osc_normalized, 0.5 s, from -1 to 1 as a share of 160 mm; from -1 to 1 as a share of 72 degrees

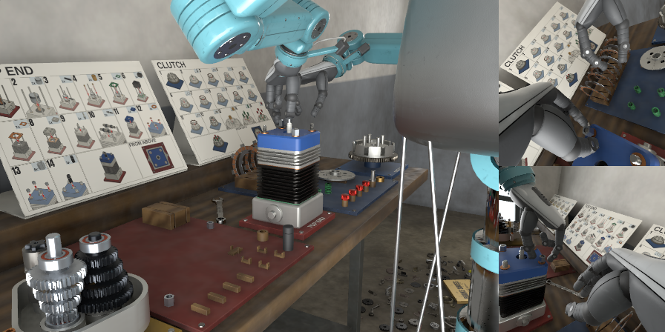R 515 -29 211, -32 39 -86, 52 84 19, 21, tips 15 29 125, 21 65 125, 4 65 125. L 456 91 205, 0 0 -100, -99 14 0, 12, tips 15 -28 124, 15 -66 126, 6 -44 74. Base. Camera -312 704 340, 80 -55 -23, -57 -82 -1

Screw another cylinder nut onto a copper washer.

[0.000, 0.000, 0.000, 0.000, 0.000, 0.000, 0.57, 0.000, 0.000, 0.000, 0.000, 0.000, 0.000, 0.000, 0.000, 0.000, 0.001, -0.007, -0.002, -0.002, -0.002, 0.641, 0.74, 0.000, 0.000, 0.000, 0.000, 0.000, 0.000, 0.000, 0.000, 0.000, 0.000, 0.000, 0.000]
